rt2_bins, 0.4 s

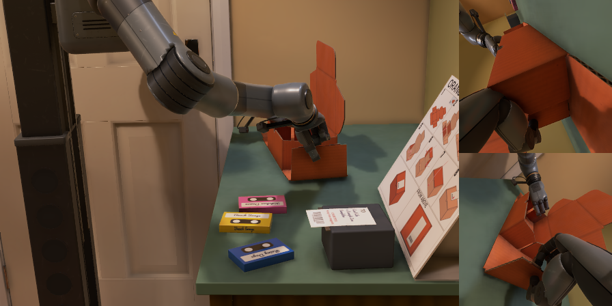R 517 -39 64, 35 9 -93, 22 96 17, 0, tips 17 29 109, 24 44 106, 6 45 67, -13 41 58. L 546 252 68, 95 12 -29, -15 98 -10, 0, tips 15 -37 108, 24 -50 108, 6 -45 64, -14 -43 56. Base. Camera 243 -1476 544, 4 95 -31, 100 -6 -4

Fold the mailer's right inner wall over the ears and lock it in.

0 127 145 157 113 131 128 255 128 128 128 128 128 128 128 128 125 128 129 127 128 128 128 128 128 128 255 128 128 128 128 128 128 128 128 128 128 128 128 128 128 128
